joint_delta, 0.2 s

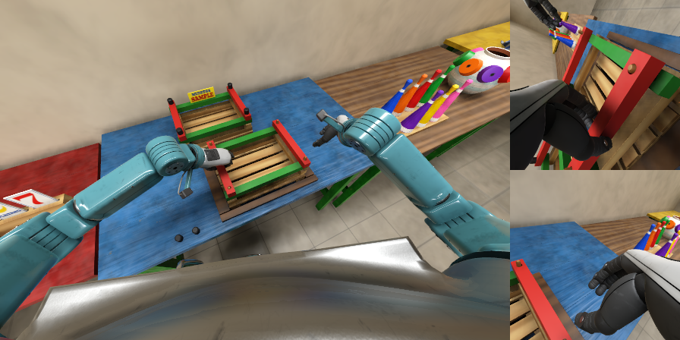R joints 22 43 -24 133 15 -96 93, 461 -263 202, 30 30 -91, 70 -72 0, 40, tips 15 20 125, 21 75 125, 4 75 125. L joints 41 34 -57 114 37 -62 -15, 450 69 122, 35 10 -93, -30 95 -1, 21, tips 15 -28 124, 21 -64 126, 4 -65 125. Torso joints 368. Base. Camera 116 -8 609, 53 -7 -85, -13 -99 0

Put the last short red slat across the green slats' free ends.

Rt500500500i500500500m500500500 L494500497497488507499486t500499500i500501500 B500500500
